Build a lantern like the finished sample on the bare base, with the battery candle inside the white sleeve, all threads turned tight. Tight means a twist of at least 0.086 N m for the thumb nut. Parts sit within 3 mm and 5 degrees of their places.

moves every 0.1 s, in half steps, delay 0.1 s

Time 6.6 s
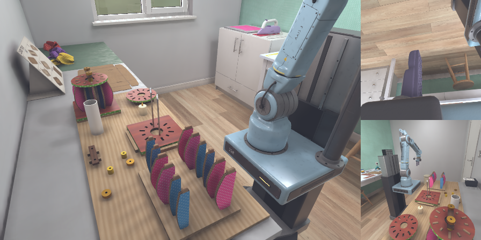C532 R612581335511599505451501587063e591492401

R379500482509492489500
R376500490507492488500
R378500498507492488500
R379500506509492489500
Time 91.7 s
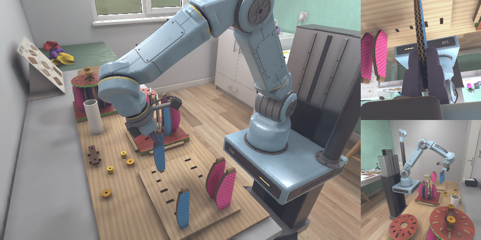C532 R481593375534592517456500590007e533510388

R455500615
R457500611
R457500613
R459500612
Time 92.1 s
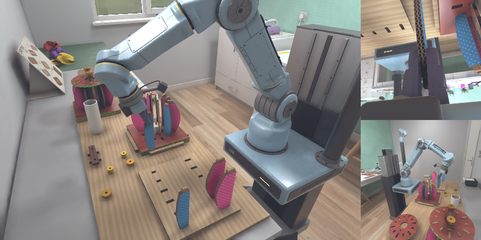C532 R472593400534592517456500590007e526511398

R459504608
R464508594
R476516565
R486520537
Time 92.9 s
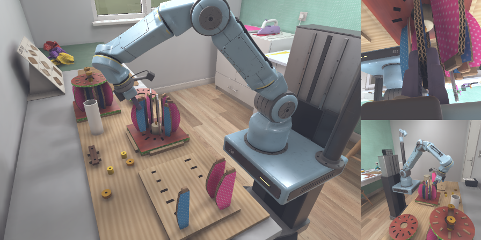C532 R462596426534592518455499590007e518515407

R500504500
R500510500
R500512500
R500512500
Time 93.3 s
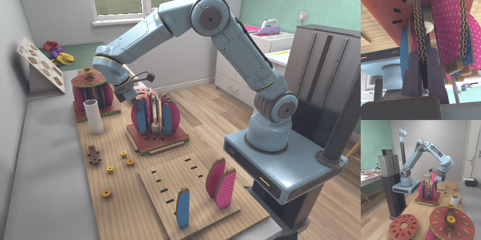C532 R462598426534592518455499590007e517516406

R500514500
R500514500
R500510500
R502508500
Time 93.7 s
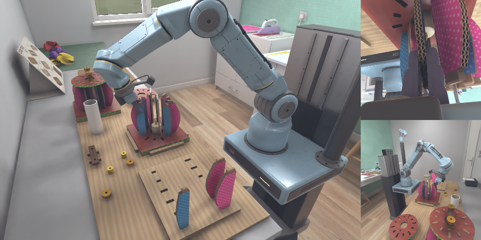C532 R462601426534592518455499590007e516517406

hold
R500502500
hold
hold
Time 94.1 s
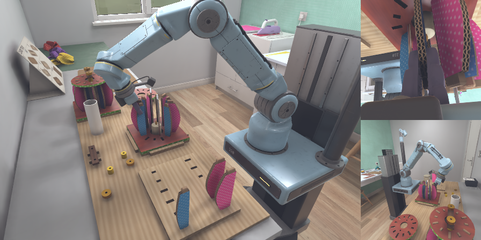C532 R462601426534592518455499590007e516517406

hold
hold
hold
hold
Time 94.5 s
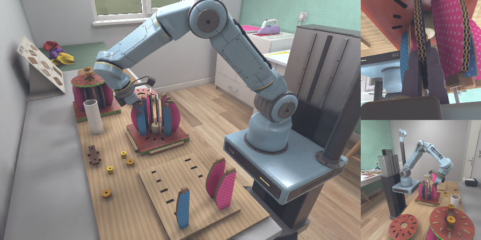C532 R462601426534592518455499590007e516517406

R500500500500500500508
hold
hold
hold
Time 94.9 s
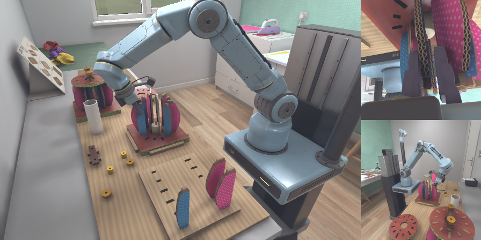C532 R462601426534592518455499590015e516517406

hold
R500496498
R502492496
R502484496
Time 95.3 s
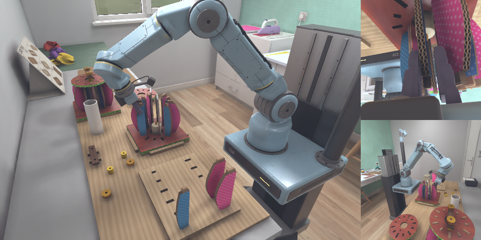C532 R462600425534592518455499590015e517516406

R502470498
R502442496
R513420485
R533416460
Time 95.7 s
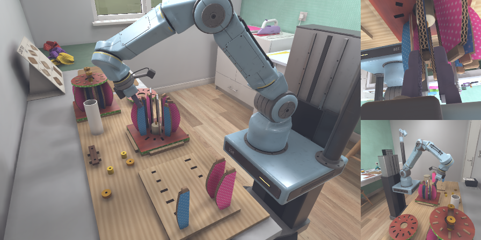C532 R464588423534592518456499590015e522512407

R554432435
R569458416
R576482409500500500503e568466472
R578496405
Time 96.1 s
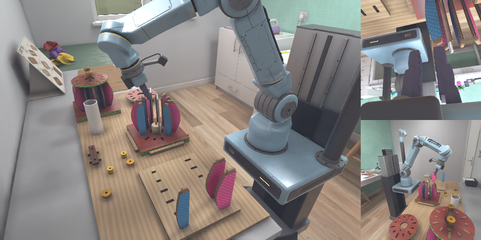C532 R478578406534592518455499590015e537503402

R578500405
R580502407
R578502407
R578500405
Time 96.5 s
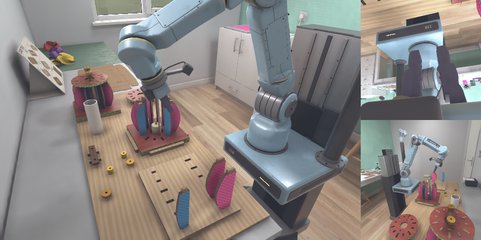C532 R495579385534592518456499590018e549498399

R580502403
R578508405
R578522407
R574544411
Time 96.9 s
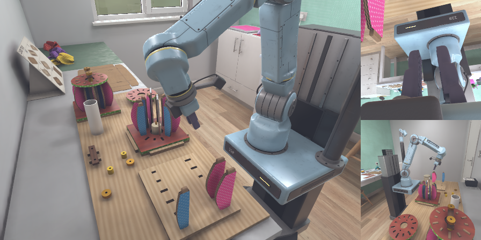C532 R513581364534592518455499590018e557497395

R565558424
R541546451
R522528473
R507512490
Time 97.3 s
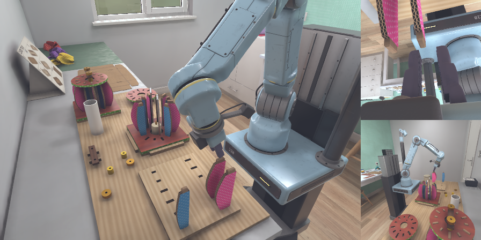C532 R523591352534592517456499590018e557499388

hold
hold
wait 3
R498500502
hold
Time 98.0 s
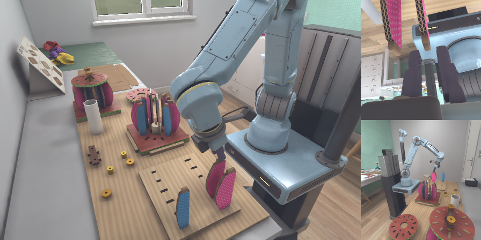C532 R523591352534592517456500590018e557499388

hold
hold
R500510500
R500522500
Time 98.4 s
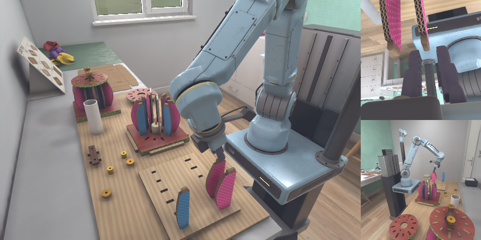C532 R523592352534592517456500590018e557499387

R500542500
R500554500e488518471
R500546500
R500528500500500500496
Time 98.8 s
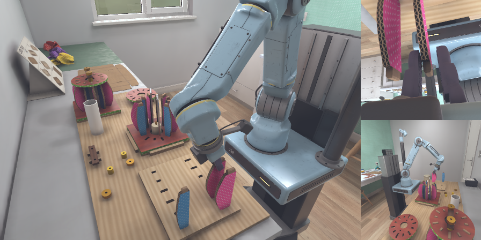C532 R523602352534592517456500590018e554503383

R498514504
R498504504500500500490
hold
hold
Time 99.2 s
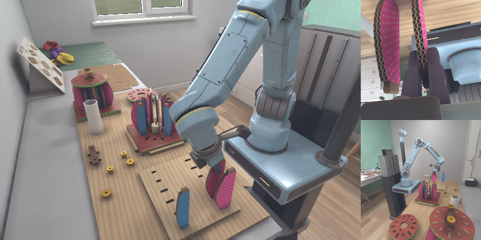C532 R523603353534592517455500590008e553503382

hold
R500498500500500500497
R500488500
R498474502
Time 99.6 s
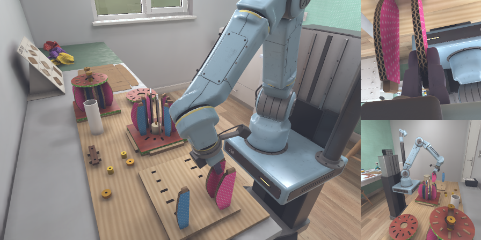C532 R523602353534592517456500590007e554503383

R496456506
R489448513500498500500
R468462538500492500500
R444484565500484500500
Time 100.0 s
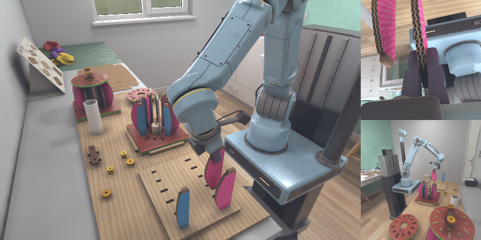C532 R519593357534592518453500588007e555500388

R427496583500480500500
R422500595500478500500
R415502601500478500500
R415500601500478500500
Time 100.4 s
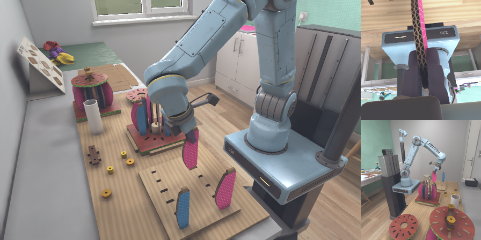C532 R502593377530592523440500580007e548500393

R416500599502476500500
R413500601502476500500
R413500601500478500500
R418502599500478500500
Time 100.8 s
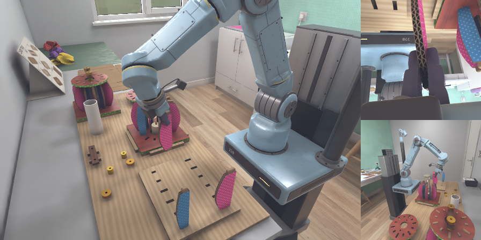C532 R483592400526592529427500568007e538504398

R420504593500478502500e453520517
R427508583500480502500
R448516559500486502500
R470522534500492500500
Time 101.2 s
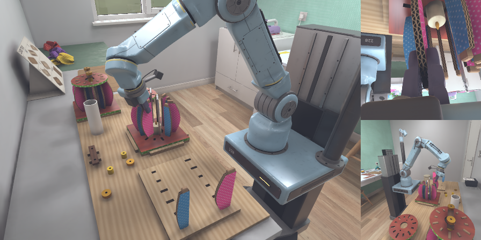C532 R468594418522592532418500557007e528508402

R489514511
hold
R500500498502500502500
hold
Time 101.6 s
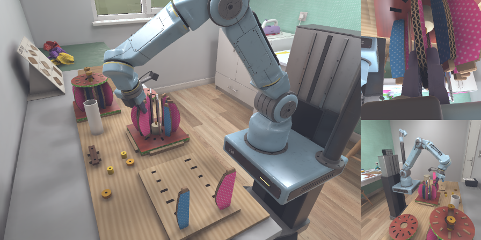C532 R467596419521592533417499555007e527509402

hold
R500504500
R498510500498500500500
R498512500
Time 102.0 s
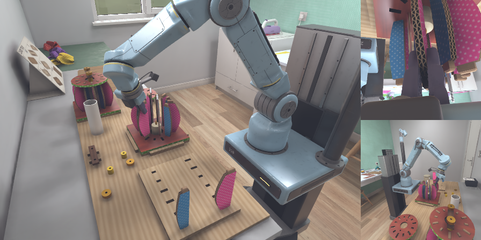C532 R466597419521592533417499555007e526510402

R500512500
R502514498
R500514500
R500512500
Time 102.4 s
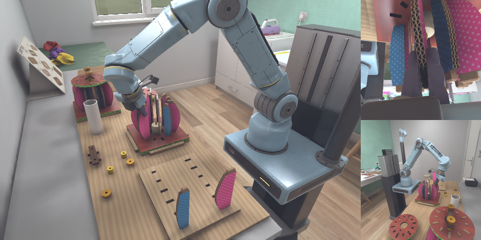C532 R466600419521592532417500555007e525510402

R500508500
hold
hold
R500502500500500500507
hold
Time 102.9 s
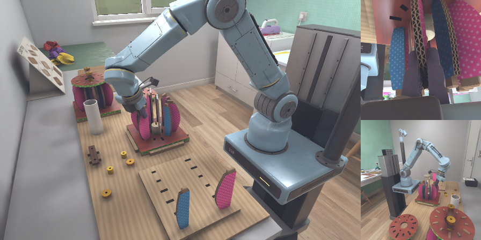C532 R466601419521592532417500555007e525511402

hold
hold
R500498500
R502496498
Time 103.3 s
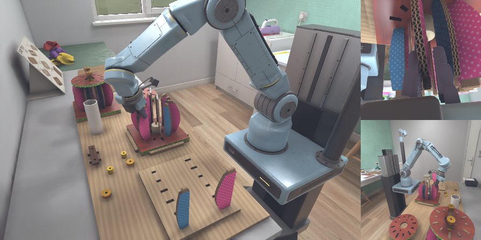C532 R466601419521592532417500555014e525511402

R504492498
R502484498
R500474498
R502454496
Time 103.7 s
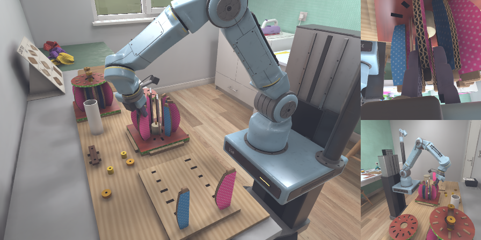C532 R467598419521592532417500555014e526509402

R507436488500502500500
R515448459500506500500
R525472427500512500500
R534490402500516500500
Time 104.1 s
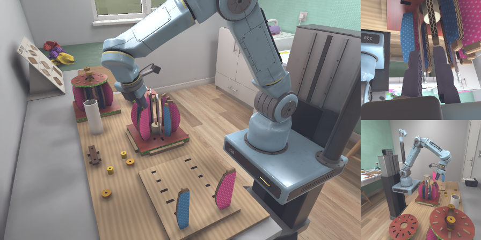C532 R470587410522592531420499560014e532506401

R541496388500518500503
R544500383500520500500
R543500385500520500504
R544500381500520498500
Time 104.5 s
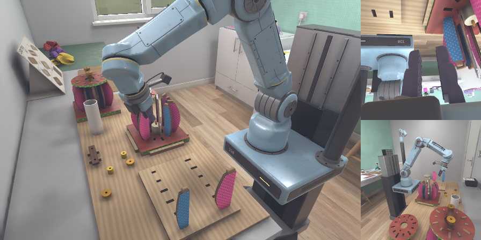C532 R480587385526593528429499571018e537506392

R544502381500520498500
R544502383500520500500e515514449
R544500381500520500500
R542500380500520500500
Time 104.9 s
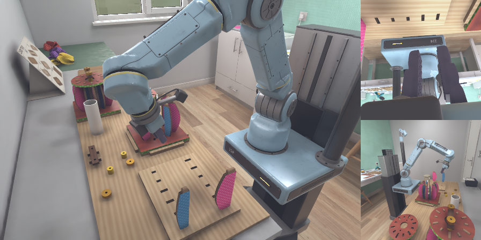C532 R489587358530592524441499581018e540509382

R542502382498520500500
R541504388498520500500
R536508402500516498500
R525516429500512498500
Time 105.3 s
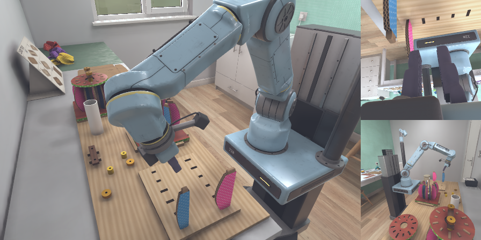C532 R498588334534592519453499588018e542514371

R512522463
R505514486498502500500
hold
R500500502
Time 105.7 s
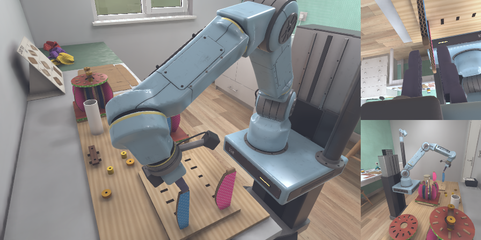C532 R500591329534592517455500589018e541516368

hold
R500502500
R500510502
R500522502
R500542500
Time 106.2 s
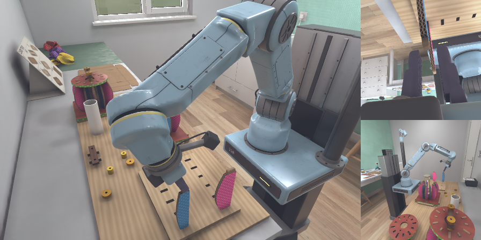C532 R500592329534592517455500589018e541517368

R500556500
R500548500
R498528502500502502496
R498514504
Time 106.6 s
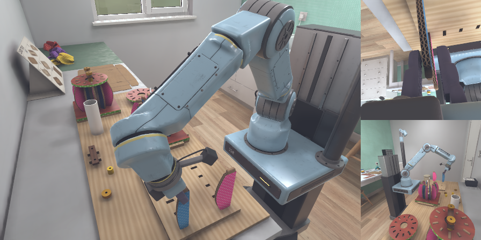C532 R500602329534592517455500590018e539520366

R498504504500500500489
hold
hold
hold
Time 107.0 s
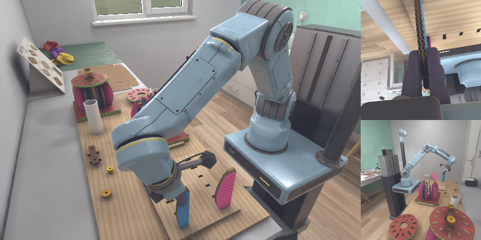C532 R499603330534592517456500590007e539520366

R500498500
R500490500
R500476502
R500458504500498500500
R497448510500496500500
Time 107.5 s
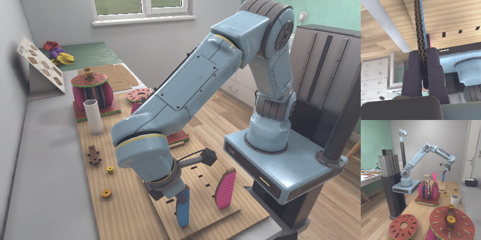C532 R499600330534592517456500590007e540518367

R490462537500488500500
R482482567500478500500e504478528
R474494595500468500500
R469498612500462500500
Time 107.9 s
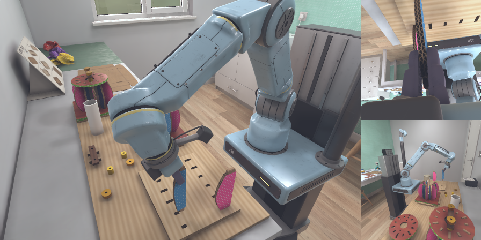C532 R496593340532592521445500583007e541513374

R466498620500460500500
R468500620502458500500
R468500618502458500500
R467500616500460500500
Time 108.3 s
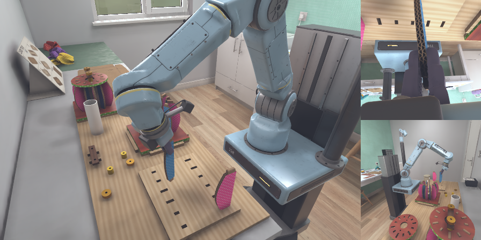C532 R489593367524592530422500563007e541507386

R466500618500460500500
R466498620502460500500
R467498616502460500500
R467500614500460500500
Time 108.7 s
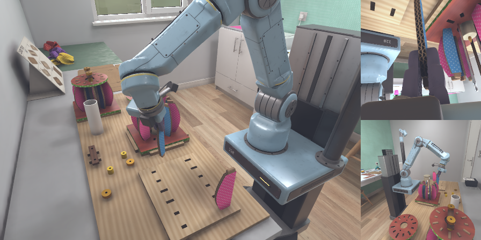C532 R482592393514592537407500536007e541503397

R469504610500462502500
R472510600500466502500
R480516565500478500500
R490518533500488500500
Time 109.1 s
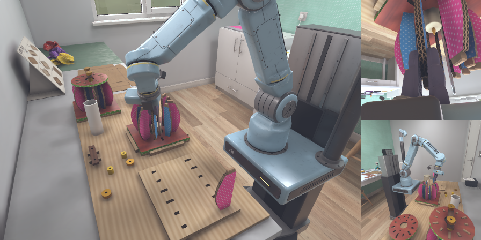C532 R476594416503592539401500510007e540501405

R497512512
R500504502
hold
hold
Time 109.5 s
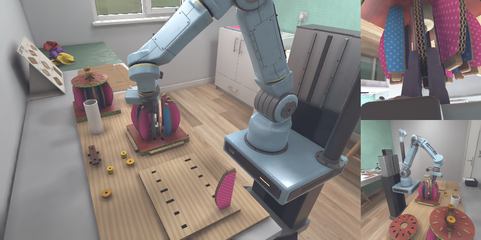C532 R475596418502592539400500507007e539501405

hold
hold
R500504500500498500500
R500508500500498502500
R500512500
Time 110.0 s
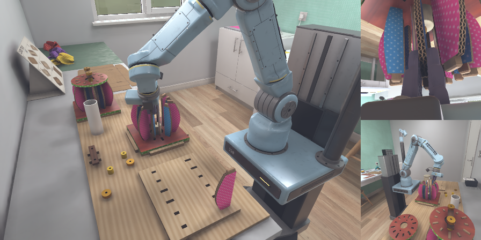C532 R475597418501592539400499506007e539501405

R500514500
R500514500
R500512500
R500512500
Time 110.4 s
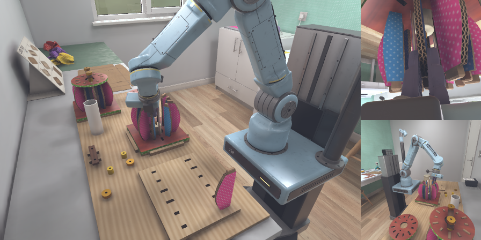C532 R475600418501592539400499506007e538502404

R500510500
hold
hold
R500500500500500500507
hold
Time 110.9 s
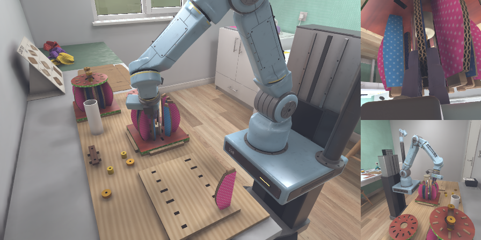C532 R475601418501592539400499506007e537503404

hold
hold
hold
R502496500
R504492500
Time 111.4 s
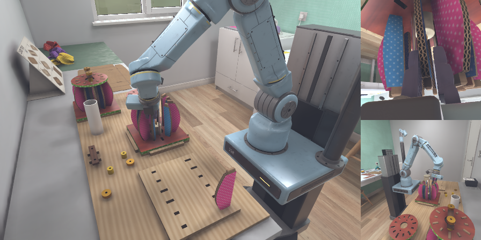C532 R475601418501592539400499506014e537502404

R504484500
R502472498
R507450486500504500500
R520436471500512500500
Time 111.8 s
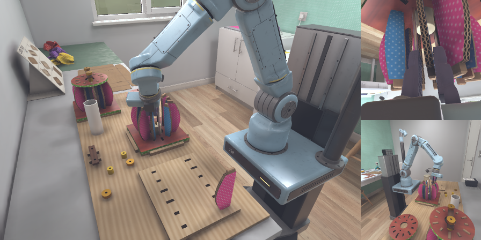C532 R476596418501592539400499506014e541500406

R542452443500524500500
R559474416500534498503
R570492400500540498503
R575500395500544500500e524498463
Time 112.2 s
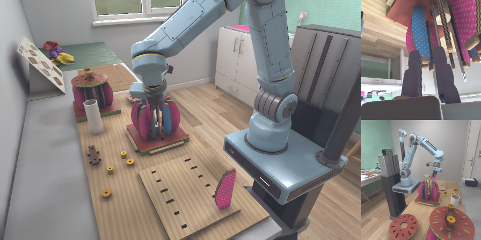C532 R486587403509592537403499526017e549498402

R577502391500544500500
R575502393500544498500
R575502393500544498500
R577502389500544498500
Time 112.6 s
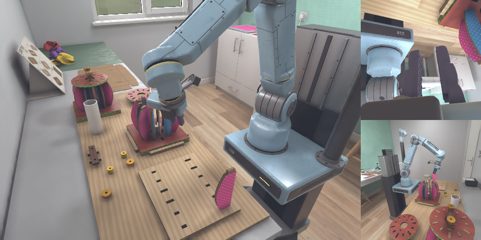C532 R502587379521592532418499557017e554498395

R577500391500544498500
R575502391498544500500
R571504394498542500500
R564508404500538498500
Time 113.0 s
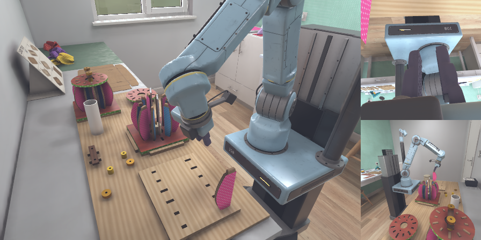C532 R519587355530593523440499580017e557499388

R544518433500528498500
R525524461500516500500
R509516485
R502506496498502500500
